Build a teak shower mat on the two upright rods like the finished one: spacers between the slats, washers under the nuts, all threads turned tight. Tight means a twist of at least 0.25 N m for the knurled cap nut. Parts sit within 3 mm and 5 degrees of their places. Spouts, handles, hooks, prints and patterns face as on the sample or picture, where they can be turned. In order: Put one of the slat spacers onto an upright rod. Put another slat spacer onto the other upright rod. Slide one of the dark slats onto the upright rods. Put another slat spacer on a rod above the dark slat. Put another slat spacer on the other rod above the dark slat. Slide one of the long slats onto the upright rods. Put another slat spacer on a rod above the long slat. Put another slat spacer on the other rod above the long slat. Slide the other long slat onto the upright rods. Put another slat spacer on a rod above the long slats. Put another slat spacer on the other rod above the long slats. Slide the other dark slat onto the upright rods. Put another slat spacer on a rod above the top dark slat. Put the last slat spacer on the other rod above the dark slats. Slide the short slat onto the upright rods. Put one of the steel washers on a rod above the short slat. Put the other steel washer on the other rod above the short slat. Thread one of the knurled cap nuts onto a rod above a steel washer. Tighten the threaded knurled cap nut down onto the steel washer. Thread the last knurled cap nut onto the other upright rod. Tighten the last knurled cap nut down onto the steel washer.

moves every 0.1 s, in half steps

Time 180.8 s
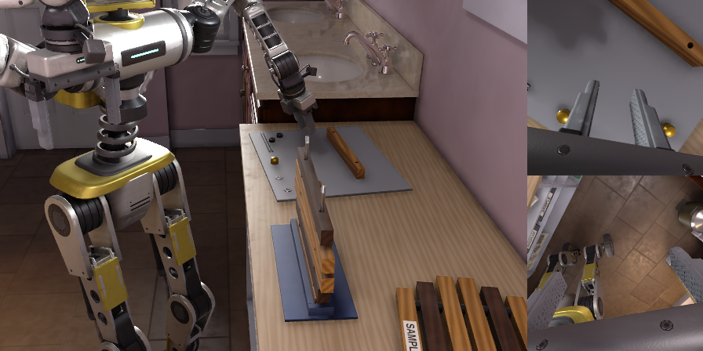C528 R434591454500600500438500421110e363545464 L532667644532592523559500419034e478574677

L471522593505462496500
L471522593505464496500
L471522593505464496500
L471522593505464496500
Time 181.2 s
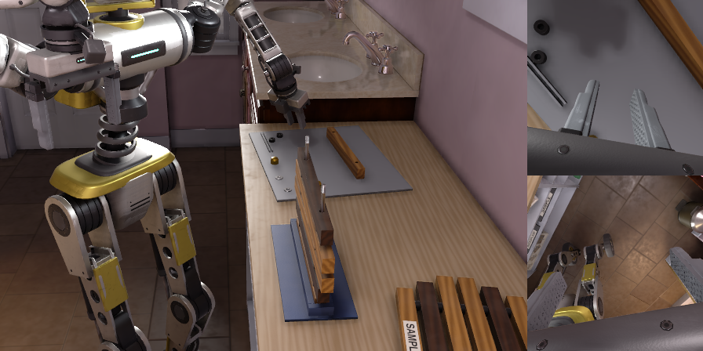C528 R434591454500600500438500421110e363545464 L526672664527590534579500439034e471572678

L470522592505464496500e475510504
L471522590507464498500
L472522586507464498500
L474518575506470499500
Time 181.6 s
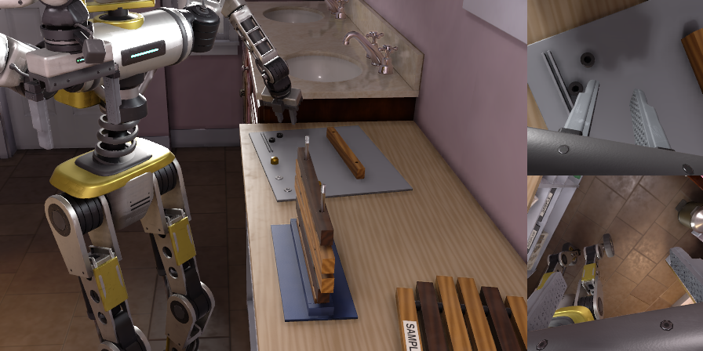C528 R434591454500600500438500421110e363545464 L519677684518588544593500463034e467573678

L479514562503476500500
L486510542503482500500
L491506526503488500500
L495504514
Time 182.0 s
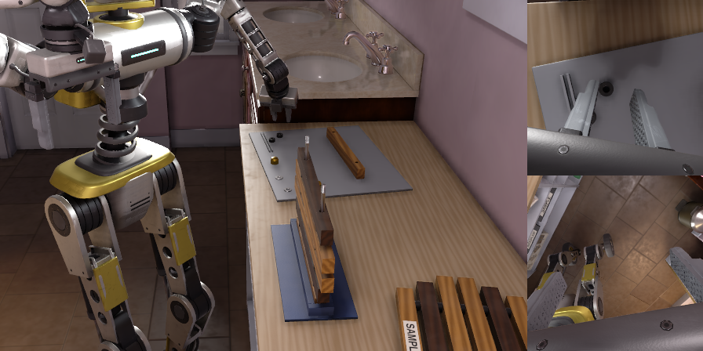C528 R434591454500600500438500421110e363545464 L516679694512587548597500476034e467575679

L498502506500498500500
hold
hold
L499516504
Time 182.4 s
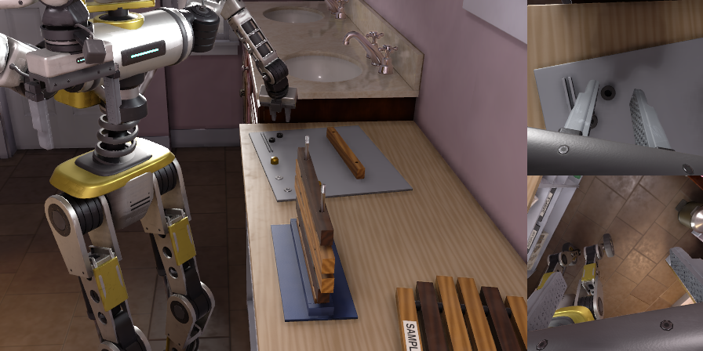C528 R434591454500600500438500421110e363545464 L516680695511587548597500477034e467575679

L497536510
L496550509
L498552503
L500542500
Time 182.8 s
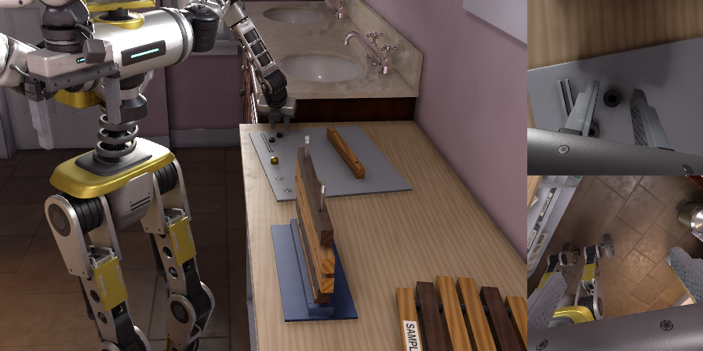C528 R434591454500600500438500421110e363545464 L515689696511587548597500477034e471581679

L500526500
L500514500
L500506500
hold
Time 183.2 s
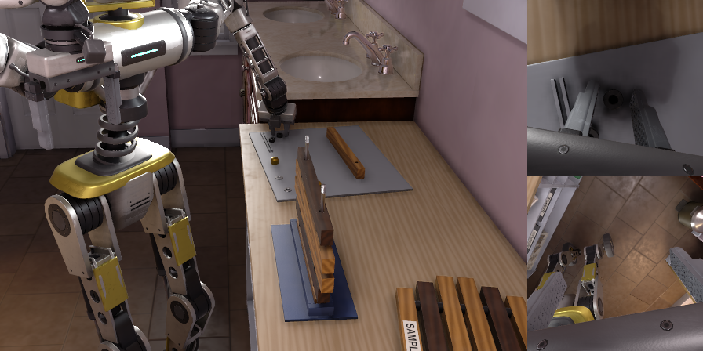C528 R434591454500600500438500421110e363545464 L515693696511587548597500477034e474583679

hold
L500500500500500500480
hold
hold
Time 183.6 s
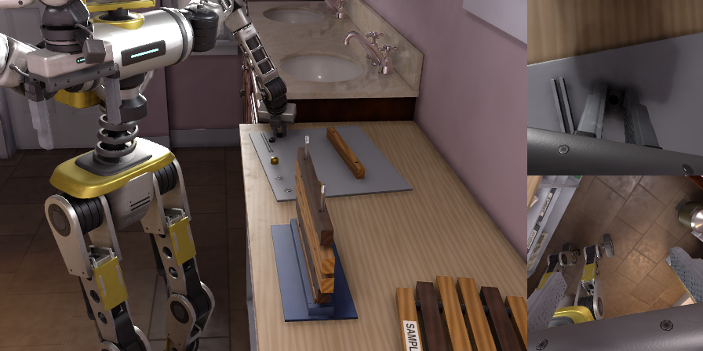C528 R434591454500600500438500421110e363545464 L515693696511587548597500477019e474583679

hold
L500500500500500500493
L500500500500500500504
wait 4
L500480500
L500458497
L503434490500506500500
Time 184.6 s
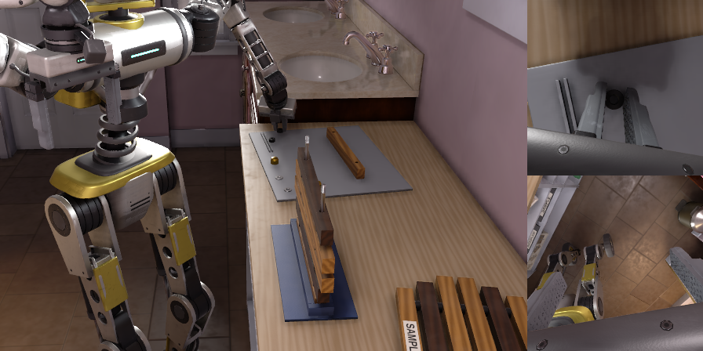C528 R434591454500600500438500421110e363545464 L515687696512587548597500477019e471580679

L512422477500512500500
L526432455500522500500
L539452434500532500500
L544464423500538500500
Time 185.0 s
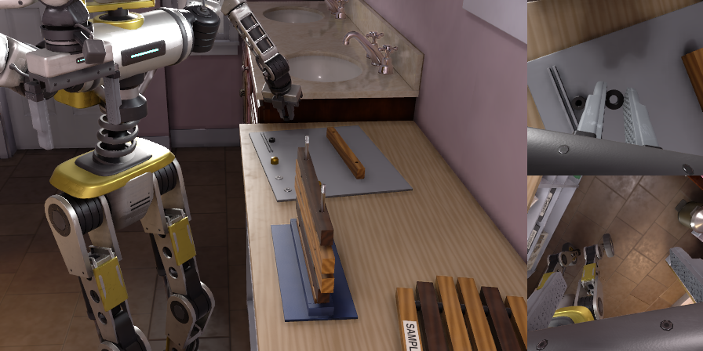C528 R434591454500600500438500421110e363545464 L521674685520587545591500459019e467571678

L542470422500538500500
L542472422500538500500
L542472422500538500500
L542472422500538500500
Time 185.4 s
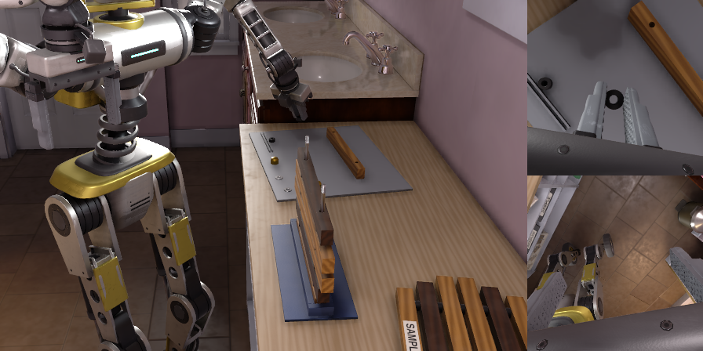C528 R434591454500600500438500421110e363545464 L531667668532587538575500434019e470570677

L541472421500538500500
L541472421498538499500
L541472421498538499500
L541472421500538500500
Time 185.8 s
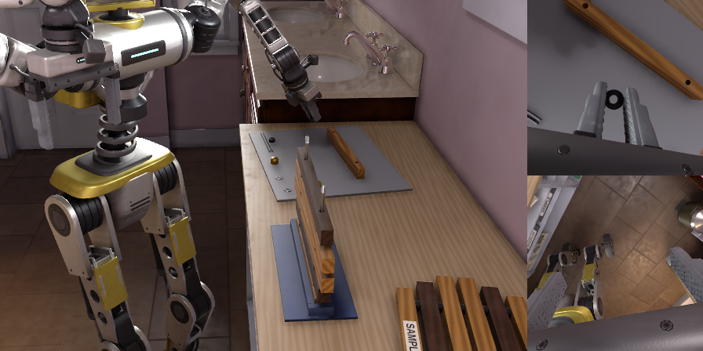C528 R434591454500600500438500421110e363545464 L540661651542587527554500416019e475569676

L541472421500538500500
L538470421500538500500
L532470422498538499500
L528472421498538499500
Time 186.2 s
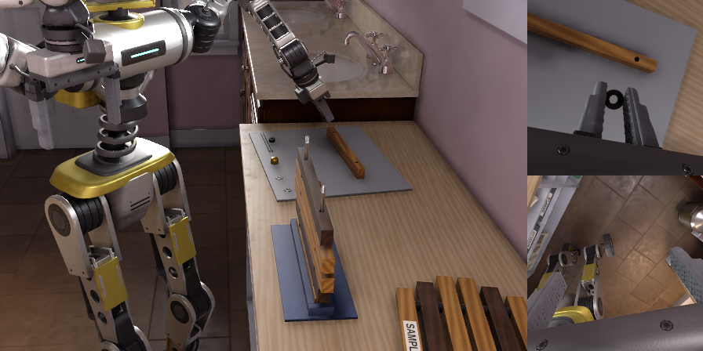C528 R434591454500600500438500421110e363545464 L547654633548587514527500404019e482571675

L525472422500538500500
L520472423500538500500e526518495
L516472425500538500500
L511472424500538500500
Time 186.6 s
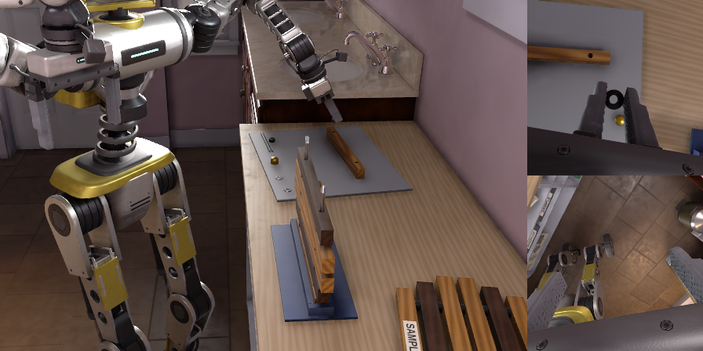C528 R434591454500600500438500421110e363545464 L552648617550587500499501400019e488574674

L506472425498538499500
L501472424498538499500
L497472426500538500500
L492472427499536502500
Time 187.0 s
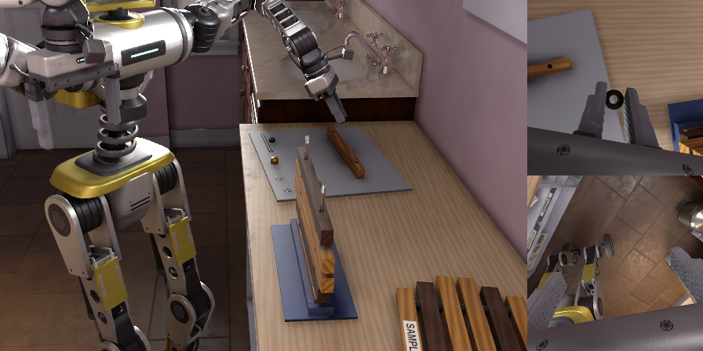C528 R434591454500600500438500421110e363545464 L551642600548587486471501404019e494577672

L488472429499536502500
L483472428500538500500
L478474429500538500500
L472474430500538500500
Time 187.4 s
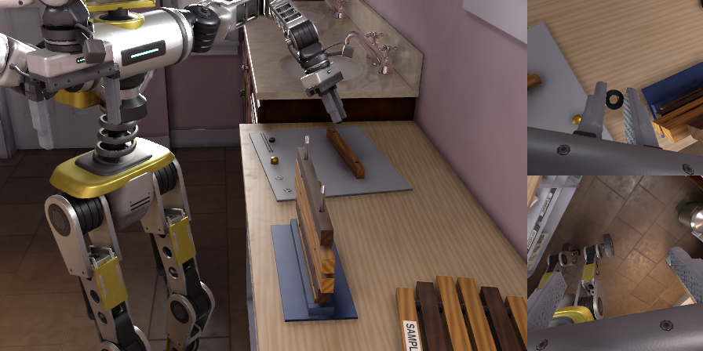C528 R434591454500600500438500421110e363545464 L547636585542587473445500416019e501581668

L469474430500538500500
L464474431497538500500
L460474433499538502500
L457472434500538500500
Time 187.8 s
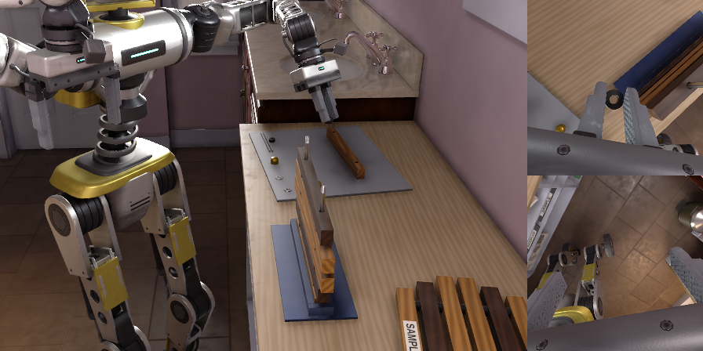C528 R434591454500600500438500421110e363545464 L539630570532587462423500436019e509585663

L457474434500538500500
L456474435500536500500
L457474436500534500500
L461478444500532500500e540512452
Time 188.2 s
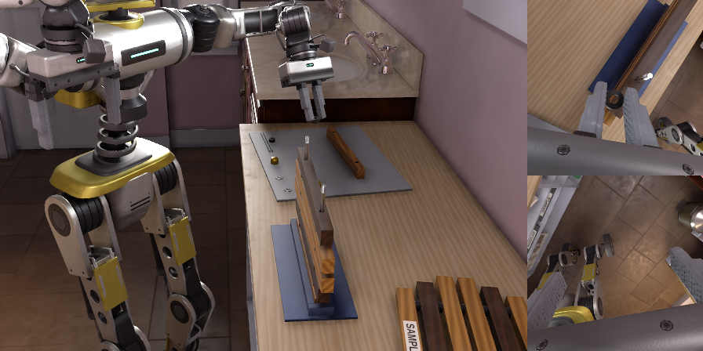C528 R434591454500600500438500421110e363545464 L530625556521587455409500458019e519590653

L469482455499526502500
L478488469499518502500
L486494482500512500500
L494496491
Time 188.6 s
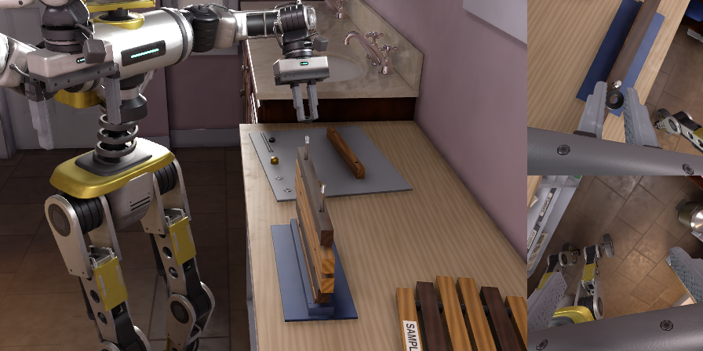C528 R434591454500600500438500421110e363545464 L525622550515587453405500470019e524591646

L498498496
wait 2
L500500500
hold
L500502497
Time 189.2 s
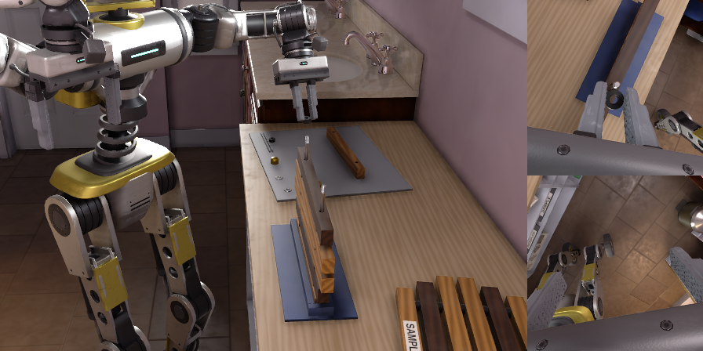C528 R434591454500600500438500421110e363545464 L525622549515587453405500470019e525591645

L501510488
L503520480
L501522478
L500520483
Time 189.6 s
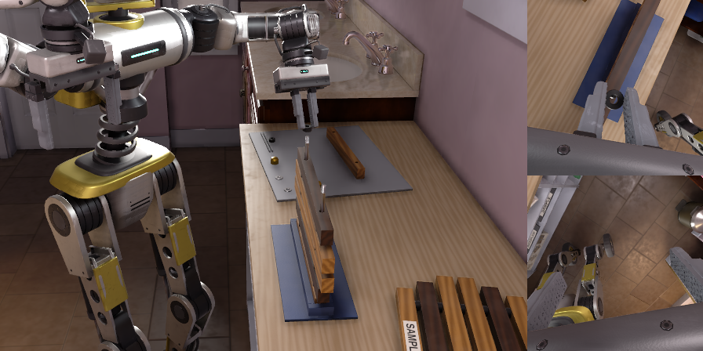C528 R434591454500600500438500421110e363545464 L526626546515587453405500470019e527593642

L502516491
L502514497
L500514500
L499516502
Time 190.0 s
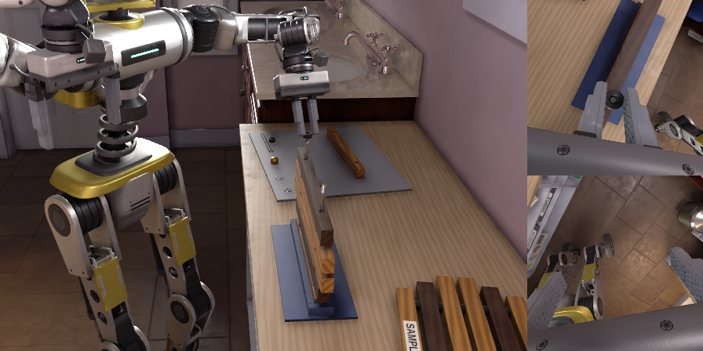C528 R434591454500600500438500421110e363545464 L526629545515587453405500470019e527595641

L500528500
L500540500
L500548500
L500546500
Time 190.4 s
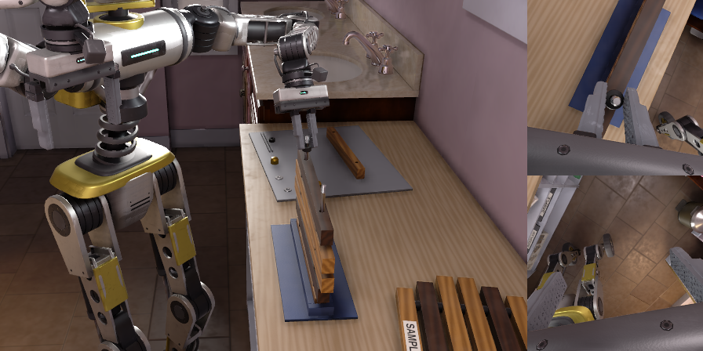C528 R434591454500600500438500421110e363545464 L526638545515587453405500470019e526597642

L500536500
L500524500
hold
L500502500
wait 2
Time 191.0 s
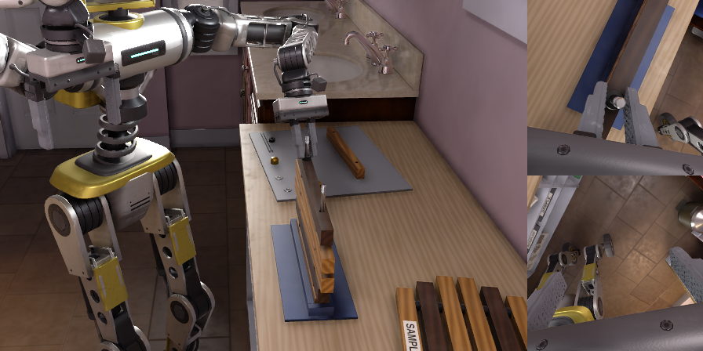C528 R434591454500600500438500421110e363545464 L526642545515587452405500470019e525599642

L500502500500500500515
hold
hold
hold
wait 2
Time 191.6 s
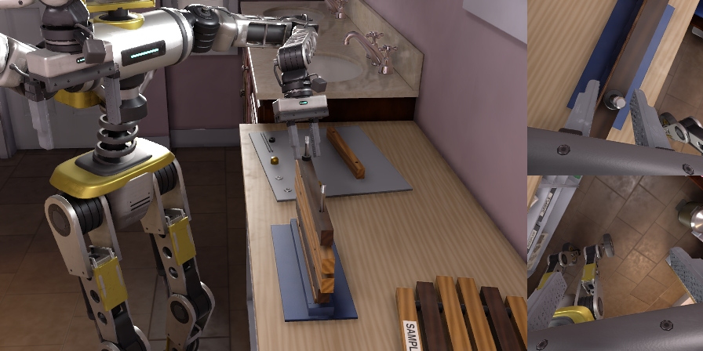C528 R434591454500600500438500421110e363545464 L526643545515587452405500470034e525599643

L496482512500500500490
L497468528
L516466549502492501500
L539478566506480502500
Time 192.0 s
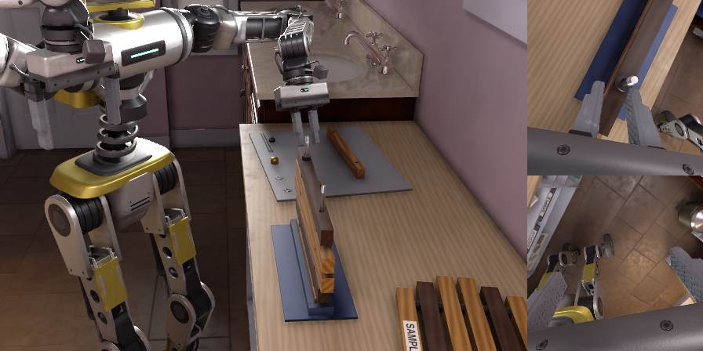C528 R434591454500600500438500421110e363545464 L528637552517587454406500466024e522595648

L556500576509472504500
L564520579512466507500
L559532585512464507500
L545534590512462507500
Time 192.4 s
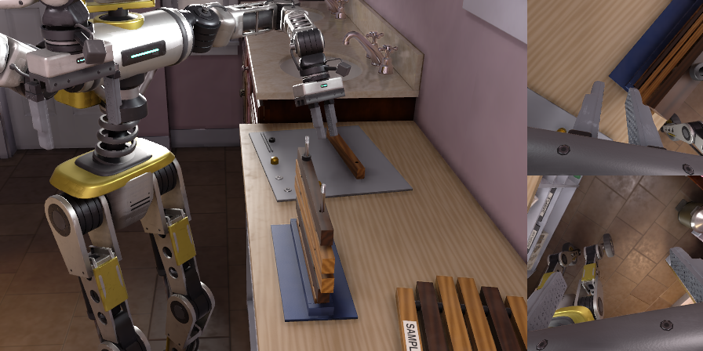C528 R434591454500600500438500421110e363545464 L540641570523591467418500443024e514589658

L529534599510462507500
L519536603510464507500
L506538606510466510500
L495538608510466510500e441464536
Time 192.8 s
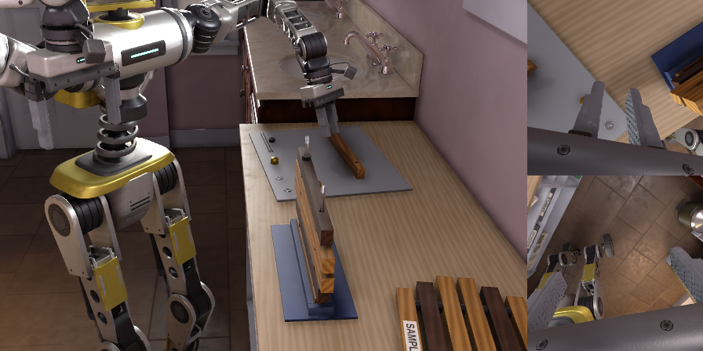C528 R434591454500600500438500421110e363545464 L543649593524595480436500423024e503581667

L485538608508466509500
L479536606506466509500
L472536606506468509500
L467534605506470509500
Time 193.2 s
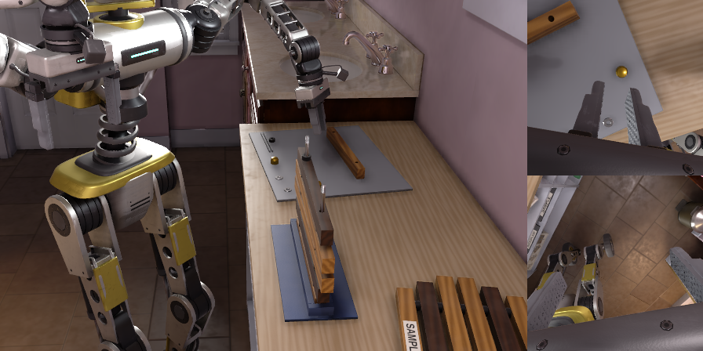C528 R434591454500600500438500421110e363545464 L538657616521597490457500410024e490572673

L461534603506472509500e445466511
L460534602505474511500e450470508
L460534602503474510500e451472506
L457534602503472510500
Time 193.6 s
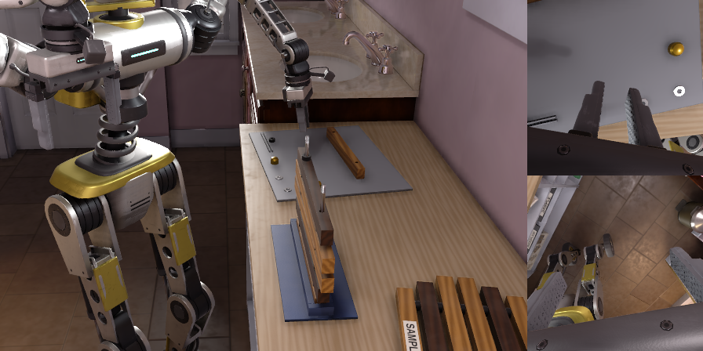C528 R434591454500600500438500421110e363545464 L529665639515599496476499403024e478565675

L458534601503472510500
L458534601503474510500
L457534600503474510500
L457534600500472510500e479502505
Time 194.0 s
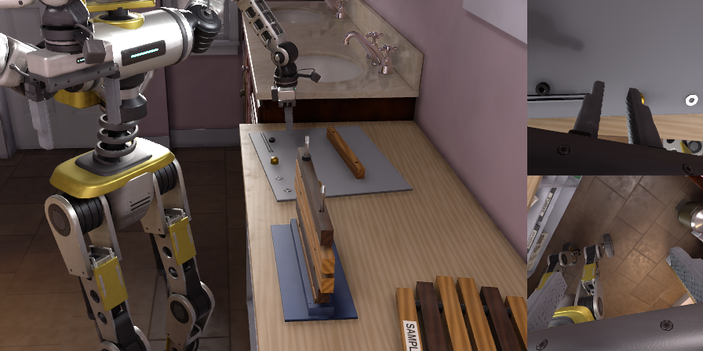C528 R434591454500600500438500421110e363545464 L520672660509600500497500400024e473561674

L459532599500472510500e480512507
L460532595500474510500e481518509
L465528581501478508500
L471522566500482507500
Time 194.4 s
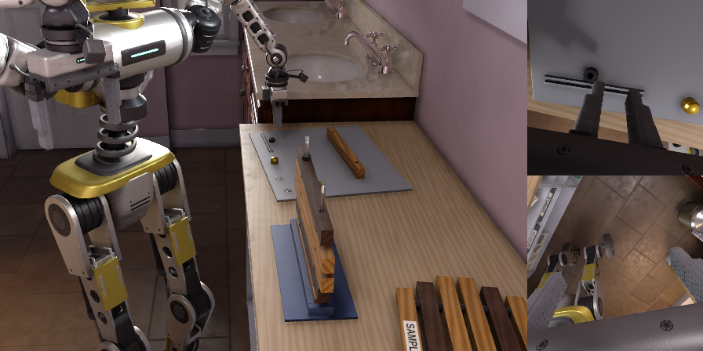C528 R434591454500600500438500421110e363545464 L512678678503600500514500401024e469565676

L480516547499486504500
L487510531500492503500
L494504515502496501500
L498502506
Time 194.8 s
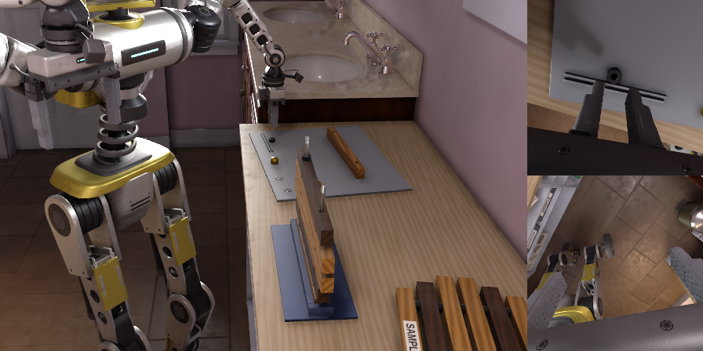C528 R434591454500600500438500421110e363545464 L509681686500600500521500402024e467567677

hold
hold
hold
L501518498500500500503
L501538498
